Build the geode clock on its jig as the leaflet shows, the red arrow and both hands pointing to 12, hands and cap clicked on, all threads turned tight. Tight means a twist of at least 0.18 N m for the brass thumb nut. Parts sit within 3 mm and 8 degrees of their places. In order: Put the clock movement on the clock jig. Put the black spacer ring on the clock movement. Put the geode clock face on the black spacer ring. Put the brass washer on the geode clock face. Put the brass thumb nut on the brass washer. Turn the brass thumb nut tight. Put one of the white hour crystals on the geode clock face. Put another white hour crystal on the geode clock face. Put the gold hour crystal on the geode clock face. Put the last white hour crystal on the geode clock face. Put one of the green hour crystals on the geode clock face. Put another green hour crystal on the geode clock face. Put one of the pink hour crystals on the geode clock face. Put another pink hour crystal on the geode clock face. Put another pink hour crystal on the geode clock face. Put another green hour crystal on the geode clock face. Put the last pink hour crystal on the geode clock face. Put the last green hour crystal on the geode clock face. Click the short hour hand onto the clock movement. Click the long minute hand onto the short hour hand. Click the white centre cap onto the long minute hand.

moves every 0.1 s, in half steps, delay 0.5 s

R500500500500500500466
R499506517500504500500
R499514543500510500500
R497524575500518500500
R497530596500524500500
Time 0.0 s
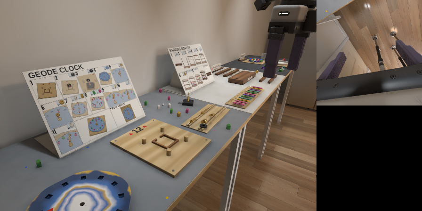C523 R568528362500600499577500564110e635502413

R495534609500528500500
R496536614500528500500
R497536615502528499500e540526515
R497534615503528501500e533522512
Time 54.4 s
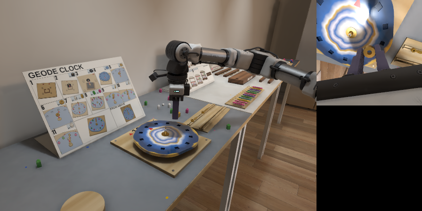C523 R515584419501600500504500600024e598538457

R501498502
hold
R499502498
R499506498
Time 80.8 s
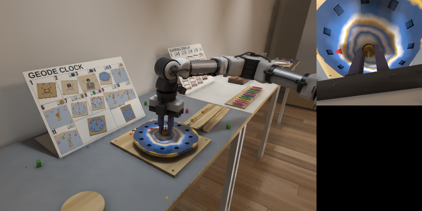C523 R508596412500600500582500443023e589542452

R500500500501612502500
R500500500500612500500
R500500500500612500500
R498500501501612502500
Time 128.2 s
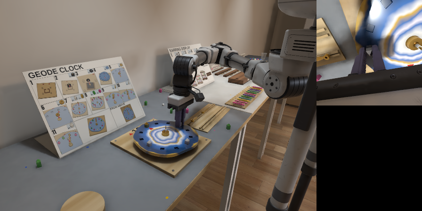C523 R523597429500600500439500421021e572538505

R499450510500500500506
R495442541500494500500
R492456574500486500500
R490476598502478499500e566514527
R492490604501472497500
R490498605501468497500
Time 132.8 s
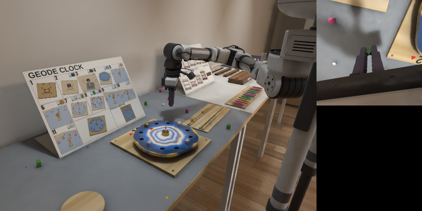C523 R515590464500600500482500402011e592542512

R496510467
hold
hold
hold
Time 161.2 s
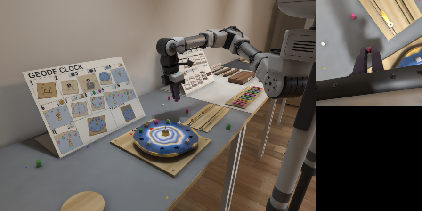C523 R522583461522597513548501412011e583519505

R512534422
R508544460
R503532486
R501514497
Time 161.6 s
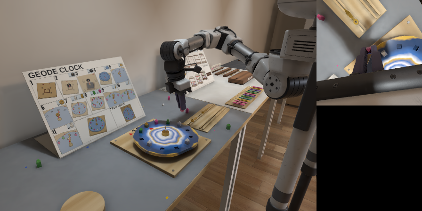C523 R526583437524597511541500409011e571519499

hold
hold
hold
R500504500500502500500
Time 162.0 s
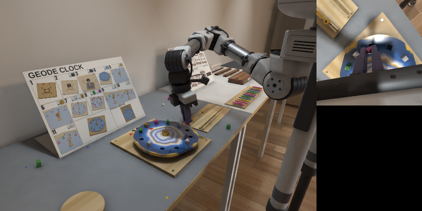C523 R529589421524597510539500408011e560520493

R503508501
R503512501
R501512502
R500512500
R500512500
R500512500
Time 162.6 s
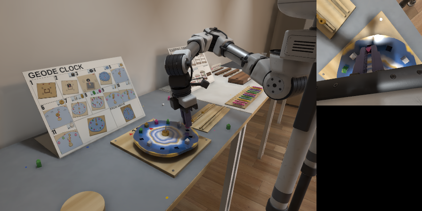C523 R529591420524597510539500408011e559520493

R500512500
R500508500
hold
hold
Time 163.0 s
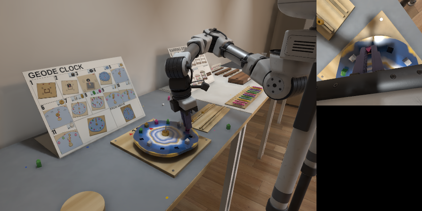C523 R530594421524597510538500408011e559522493

hold
R500502500500500500511
hold
hold
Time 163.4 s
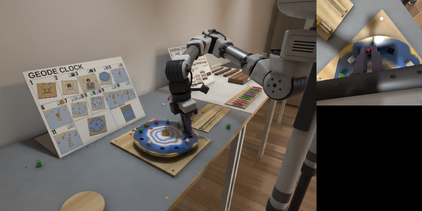C523 R530596421524597510538500408011e559522493

hold
hold
hold
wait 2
R499470503
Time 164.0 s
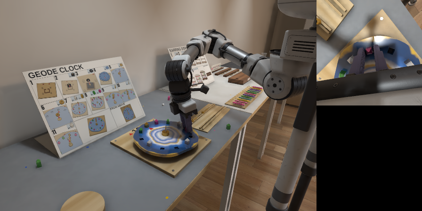C523 R530596421524597510538500408022e558523493

R498442513500498500506
R494438551499490503500
R489458589498480504500
R485478613496472505500
R484492618497466507500
R482498619497464507500
R484502618497462507500
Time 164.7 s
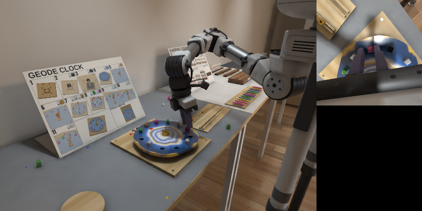C523 R529590421524597510539500408022e560520494

R482500619495462508500
R484500618494462506500
R483500617494462506500
R483502617493462504500
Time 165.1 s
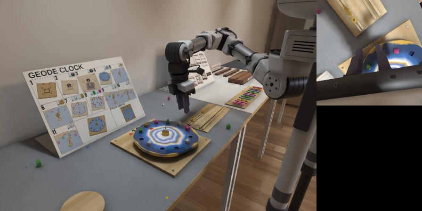C523 R527584441518598511554499416028e576521503

R483500617493462504500
R485500616493462504500
R485502616493462504500
R485504616493462504500
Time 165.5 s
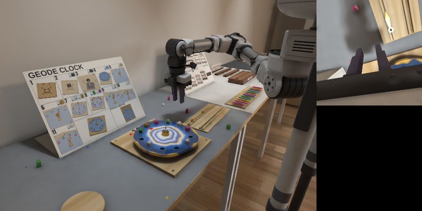C523 R523584465510599510574500433028e593528510

R485508616492462503500
R485516613492464503500
R485532608494472501500
R486544598497482502500
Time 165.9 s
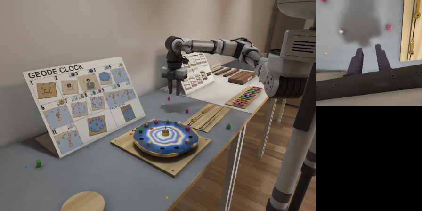C523 R520585489504600507589499455028e603534512

R490552567
R494552536
R496534512
hold
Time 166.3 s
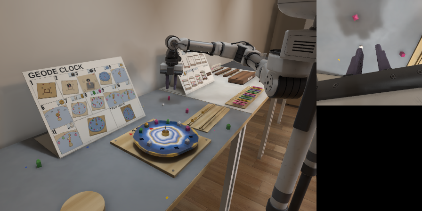C523 R517586512501600501598500479028e606539513

hold
hold
hold
R502516499
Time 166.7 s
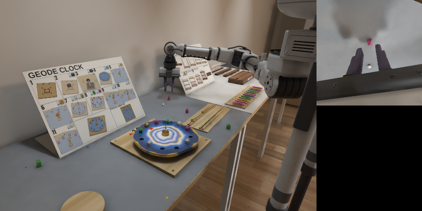C523 R515596527500600499599500487028e605544514

R504532495
R504540495e506526501
R503534498e504524502
R503522501
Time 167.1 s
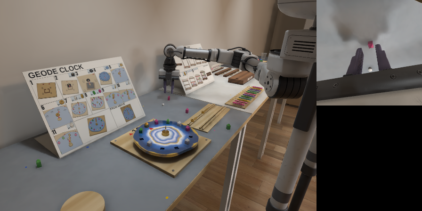C523 R515598527500600500599500487028e604545514

R500512500
R500504500
hold
R500500500500500500472
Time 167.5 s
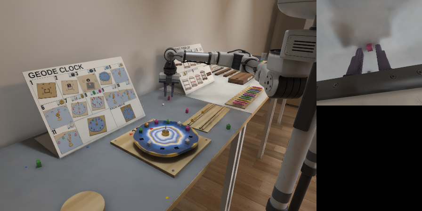C523 R515603527500600500599500487028e605548514

hold
hold
hold
hold
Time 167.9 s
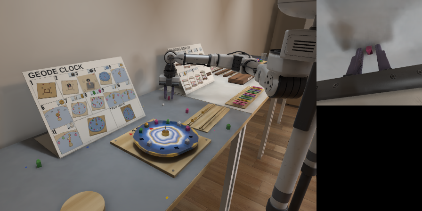C523 R516606527500600500599500487028e605550514

hold
hold
hold
R500470496
R500438486
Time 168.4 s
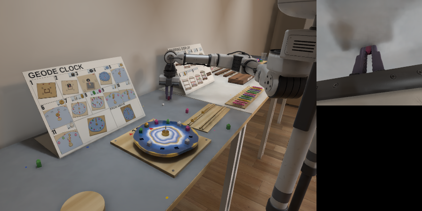C523 R515606527500600500599500487011e605550514

R501420457
R501426426499496498500
R501444403499492498500
R500464390500488500500
R503482383500486500500
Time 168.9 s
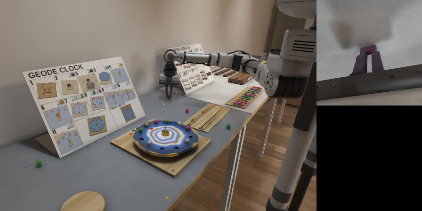C523 R515602526500600500599500487011e605549514

R503492380499484498500
R502498381499484498500
R500500380497484499500e465500496
R500500380498486501500e459502495
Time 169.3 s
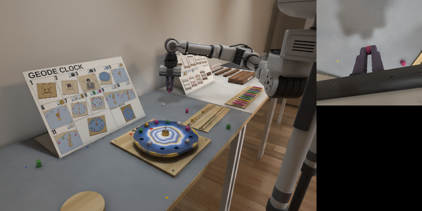C523 R516588508500600501600500492011e606540514

R500500380500486500500e452502495
R500502380500484500500e445496492
R500502380497484499500
R502502381497484499500
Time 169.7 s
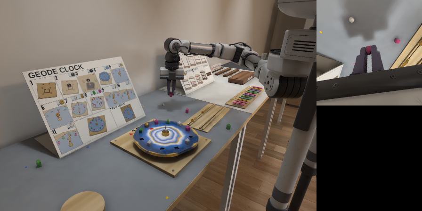C523 R516587487500600501600500501011e603539513

R502500381500486500500
R500500380500486500500
R500500380500484500500
R500500380498484501500
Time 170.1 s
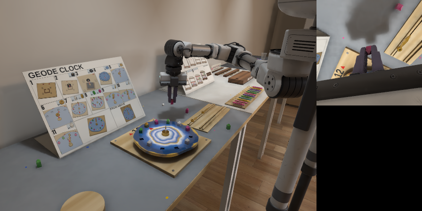C523 R516587463500600501599500512011e593539512

R500500380498484501500
R500502380497486499500
R503504380499486498500
R502506381500486500500
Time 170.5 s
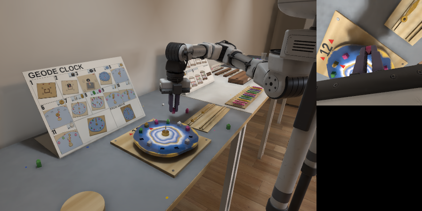C523 R517587438500600501598500522011e578536507

R501510384498488501500
R501518407e435508434
R500522436e456512452
R500516467e478510476
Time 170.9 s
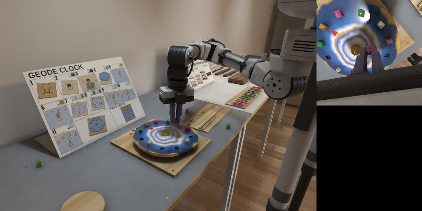C523 R517587411501600500594499533011e555533493

hold
hold
hold
hold
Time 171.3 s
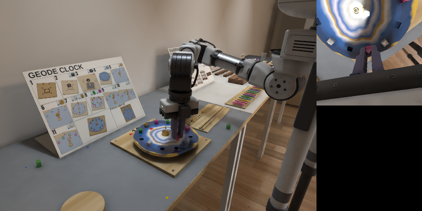C523 R517590393501600500592499538011e543532482

hold
R498504501
R497508502
R497512502
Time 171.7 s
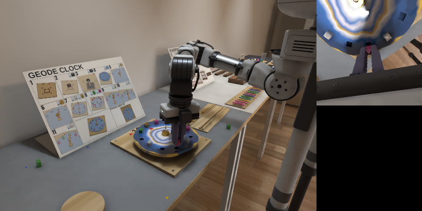C523 R518591391500600500592500538011e540533479

R498512501
R500512500
R500512500
R500512500
R500512500
R500510500
